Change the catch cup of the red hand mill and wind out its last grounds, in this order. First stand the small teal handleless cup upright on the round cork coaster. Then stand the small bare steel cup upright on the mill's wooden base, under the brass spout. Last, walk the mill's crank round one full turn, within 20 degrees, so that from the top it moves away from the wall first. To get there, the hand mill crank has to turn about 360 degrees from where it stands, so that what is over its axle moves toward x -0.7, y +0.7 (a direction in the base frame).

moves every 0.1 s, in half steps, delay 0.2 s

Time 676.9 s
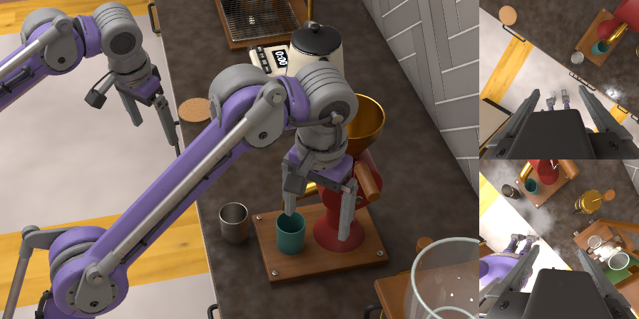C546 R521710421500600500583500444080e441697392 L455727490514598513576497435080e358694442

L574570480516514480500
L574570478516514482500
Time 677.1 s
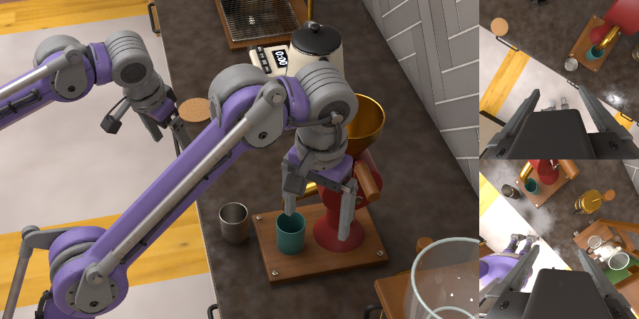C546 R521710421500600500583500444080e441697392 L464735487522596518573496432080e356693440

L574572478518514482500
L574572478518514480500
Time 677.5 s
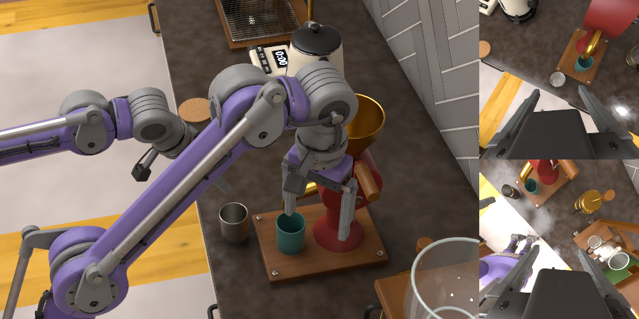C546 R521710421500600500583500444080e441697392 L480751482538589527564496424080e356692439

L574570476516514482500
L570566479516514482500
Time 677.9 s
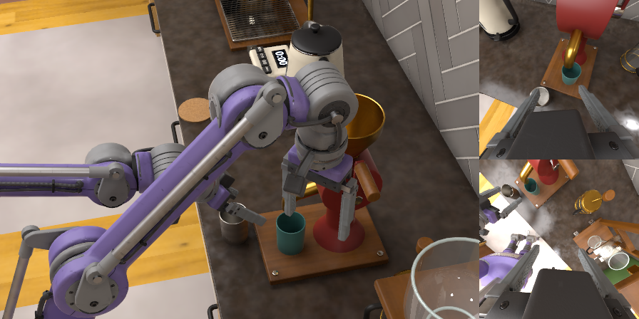C546 R521710421500600500583500444080e441697392 L497767477553578534556498417080e363695439

L531530489507504491500
L515514492504504496500
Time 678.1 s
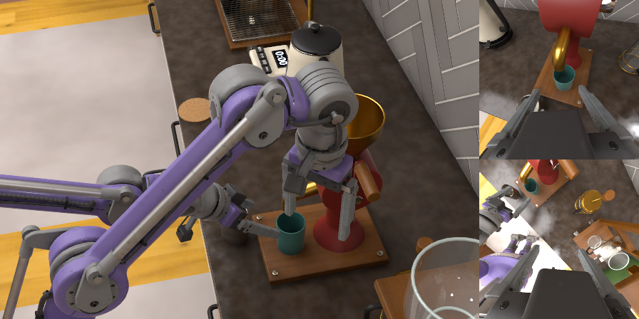C546 R521710421500600500583500444080e441697392 L503774475558573535553499415080e368697439

L506504497
hold
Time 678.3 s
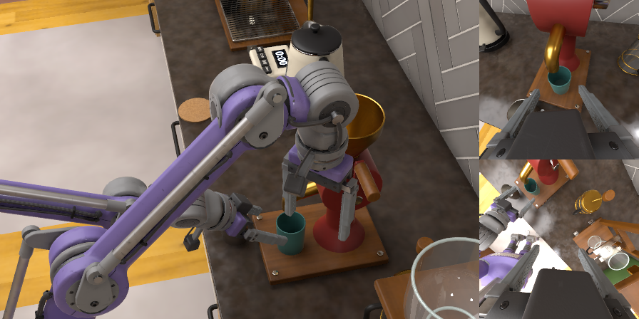C546 R521710421500600500583500444080e441697392 L506776474561571536551500414080e371698439

hold
L500502502
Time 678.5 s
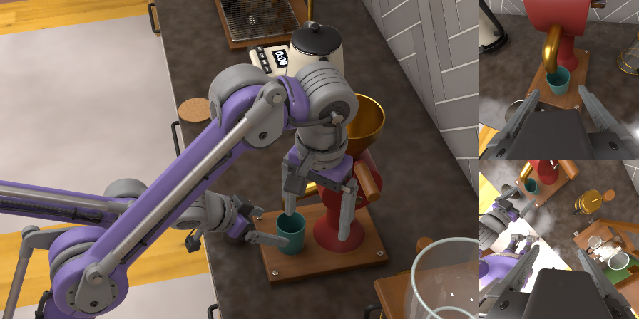C546 R521710421500600500583500444080e441697392 L506776474561571536551500414080e372698439

L507508505
L515518511
L528532517
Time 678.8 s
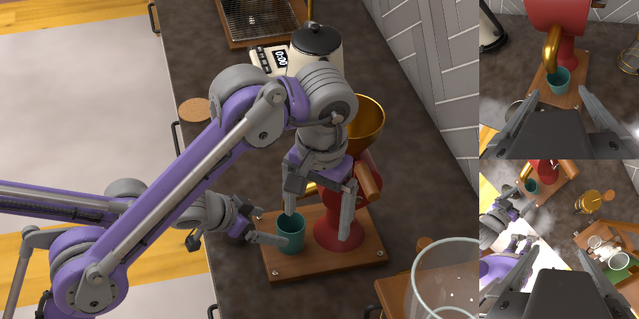C546 R521710421500600500583500444080e441697392 L506777474561571536551500414080e372698439

L538542522
L541546524
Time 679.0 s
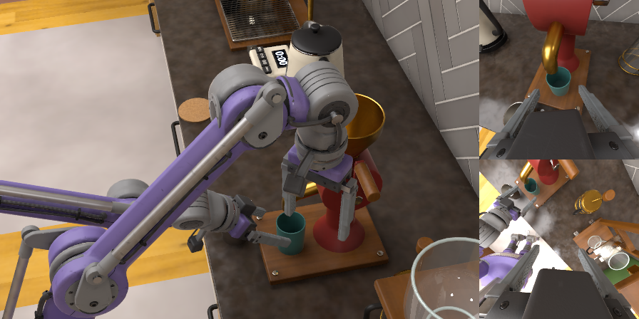C546 R520710421500600500583500444080e441697392 L508778475561571536551500414080e374699439

L539546524
L530536519
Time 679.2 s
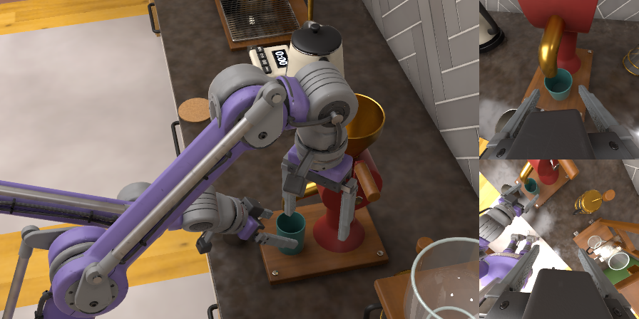C546 R521710421500600500583500444080e441697392 L512783478561571536551500414080e379703441

L519522512
L509510505
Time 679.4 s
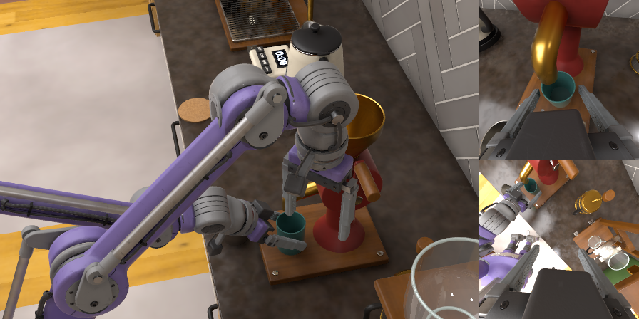C546 R521710421500600500583500444080e441697392 L517788480561571536551500414080e384706442

hold
hold
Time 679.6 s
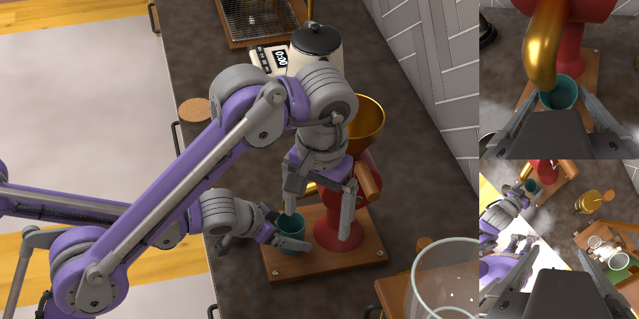C546 R521710421500600500583500444080e441697392 L519791482561571536551500414080e387709443

L500500500500500500460
L500500500500500500460
L500500500500500500460
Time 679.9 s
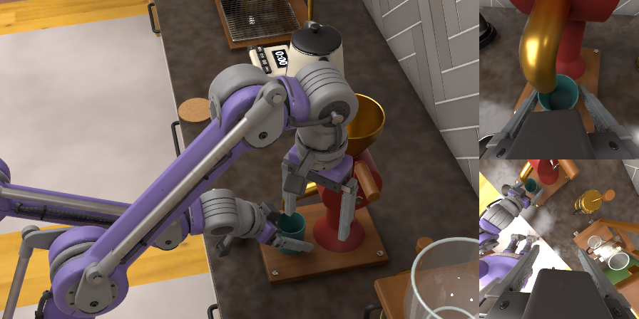C546 R521710421500600500583500444080e441697392 L519791482561571536551500414080e387709443

L500500500500500500460
L500500500500500500490
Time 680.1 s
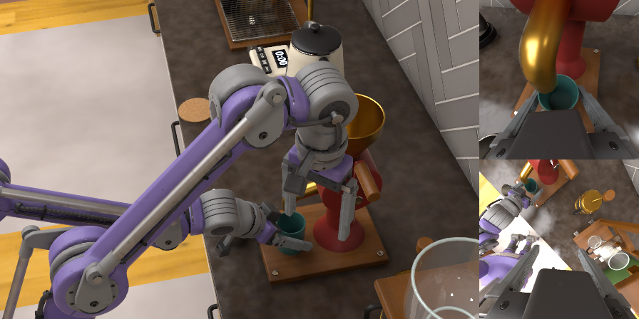C546 R521710421500600500583500444080e441697392 L519791482561571536551500414067e387709443

L500500500500500500490
L498494502500500500490
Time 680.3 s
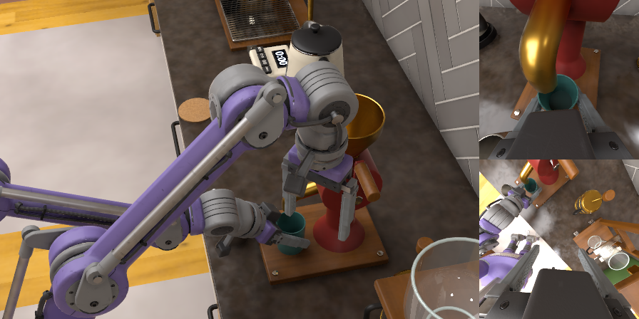C546 R521710421500600500583500444080e441697392 L519791482561571536551500414056e387709443

L496482504
L490480521
L479488546
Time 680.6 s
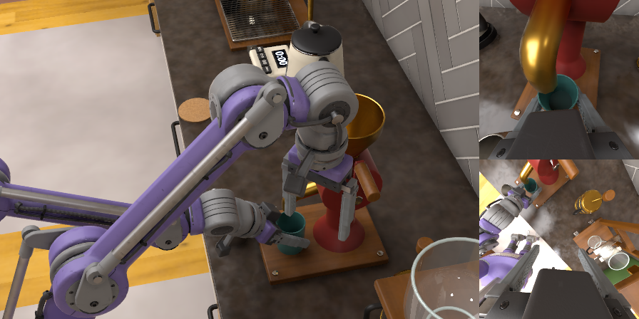C546 R521710421500600500583500444080e441697392 L519791482561571536551500414056e387709443

L475496553
L480500542
